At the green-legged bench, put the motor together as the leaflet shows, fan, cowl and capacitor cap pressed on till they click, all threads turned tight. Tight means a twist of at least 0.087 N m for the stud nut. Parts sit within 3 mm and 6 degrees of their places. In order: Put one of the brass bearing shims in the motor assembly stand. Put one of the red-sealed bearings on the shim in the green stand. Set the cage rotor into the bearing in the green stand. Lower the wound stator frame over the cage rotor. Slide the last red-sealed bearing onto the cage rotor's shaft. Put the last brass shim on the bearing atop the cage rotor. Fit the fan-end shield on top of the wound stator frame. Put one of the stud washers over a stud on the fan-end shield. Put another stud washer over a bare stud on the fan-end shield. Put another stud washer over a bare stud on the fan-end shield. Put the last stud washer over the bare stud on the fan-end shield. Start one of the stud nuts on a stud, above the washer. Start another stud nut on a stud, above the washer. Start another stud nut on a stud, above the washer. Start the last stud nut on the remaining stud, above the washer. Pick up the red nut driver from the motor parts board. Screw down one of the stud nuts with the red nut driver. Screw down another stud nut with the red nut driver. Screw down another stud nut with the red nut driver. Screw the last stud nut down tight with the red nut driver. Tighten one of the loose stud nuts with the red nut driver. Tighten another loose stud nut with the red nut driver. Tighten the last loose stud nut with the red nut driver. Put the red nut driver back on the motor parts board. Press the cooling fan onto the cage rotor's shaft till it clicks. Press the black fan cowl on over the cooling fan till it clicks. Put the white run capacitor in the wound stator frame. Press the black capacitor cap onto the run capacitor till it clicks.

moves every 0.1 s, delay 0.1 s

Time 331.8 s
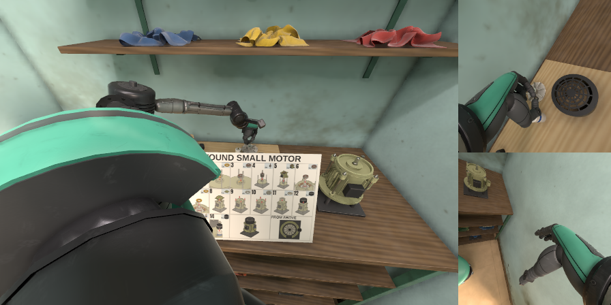C539 R609524184500600500576500565096t515488623i521606624m504606625r487607622l472604602e564536115 L531611409501600501441502419000t517464606i519444608m506455563r490458556l479458551e448538344 E557539

L551481475e528498509
L549484473e529498508
L550483472
L549483471500501500500
L548483470
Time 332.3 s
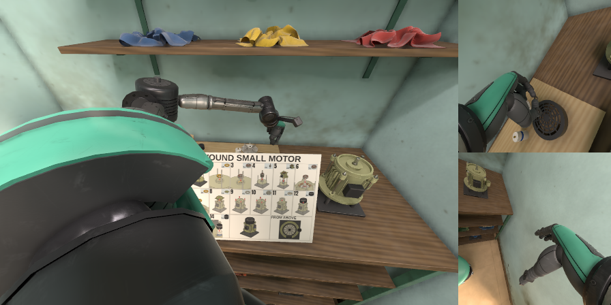C539 R609524184500600500576500565096t515488623i521606624m504606625r487607622l472604602e564536115 L554603398501600501441502420000t517464606i519444608m506455563r490458556l479458551e462536348 E557539

L547483469
L547483468e537496501
L546484467501501500500e538493499
Re501501500 L546484466e540493497
L545485466e541494495
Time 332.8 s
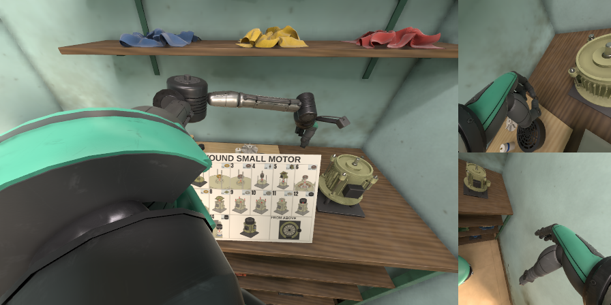C539 R609525184500600500576500565096t515488623i521606624m504606625r487607622l472604602e564536115 L581594380501600501440502420000t517464606i519444608m506455563r490458556l479458551e481536349 E557539

Re503503501 L544485464
L544483464
L543483463500501499500
L540491463
L537499466
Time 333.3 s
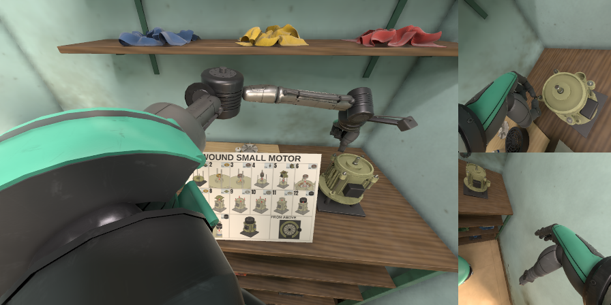C539 R609524184500600500576500565096t515488623i521606624m504606625r487607622l472604602e564535115 L604585362501600501439502421000t517464606i519444608m506455563r490458556l479458551e502531344 E557539

L532508470
L526514476
L520514480500501500500
L514512485
L510509489
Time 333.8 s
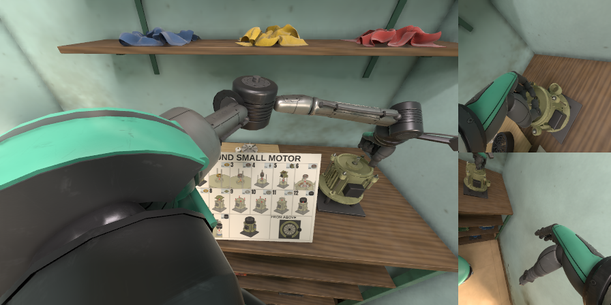C539 R609524184500600500576500565096t515488623i521606624m504606625r487607622l472604602e564535116 L619589348501600501438502421000t517464606i519444608m506455563r490458556l479458551e518534336 E557539

L507507493
L505505496
L502502498
hold
hold
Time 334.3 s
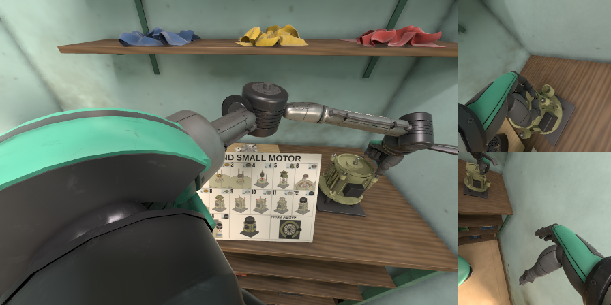C539 R609524184500600500576500565096t515488623i521606624m504606625r487607622l472604602e564535116 L623592344501600501438502422000t517464606i519444608m506455563r490458556l479458551e522536334 E557539

hold
hold
L502502498
L503504496
L503505495
L502504497
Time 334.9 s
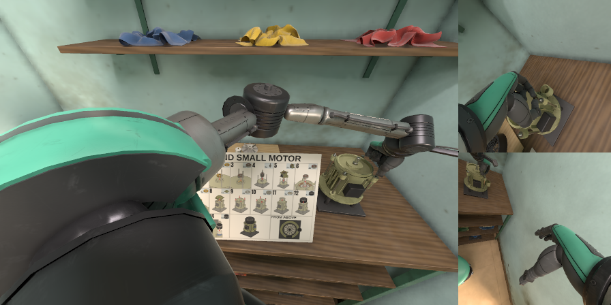C539 R609524184500600500576500565096t515488623i521606624m504606625r487607622l472604602e564535115 L623593343501600501438502422000t517464606i519444608m506455563r490458556l479458551e522536333 E557539

L501504499
L500503501
L499503502
L499502502
L499502502
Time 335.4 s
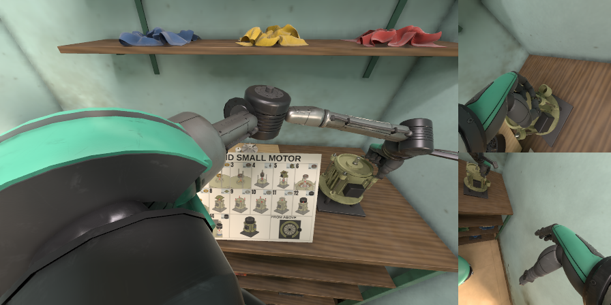C539 R609524184500600500576500565096t515488623i521606624m504606625r487607622l472604602e564535115 L624595343501600501438502422000t517464606i519444608m506455563r490458556l479458551e523537333 E557539

Le500497500
L500501501
L500501501
L499503501
L500502502
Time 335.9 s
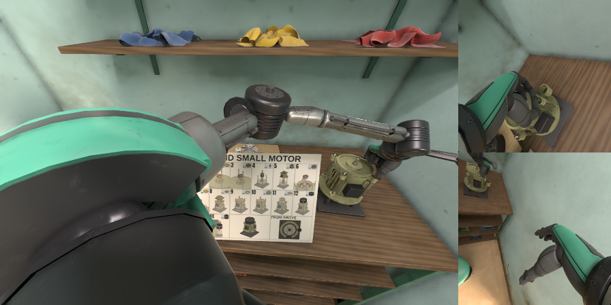C539 R609524184500600500576500565096t515488623i521606624m504606625r487607622l472604602e564536115 L624596344501600501438502422000t517464606i519444608m506455563r490458556l479458551e523537333 E557539

L500501501
L500501500
L500502500
L500502500i501503499r500499500
L500502499t500498499i500502499m500501502r500500501l500500501
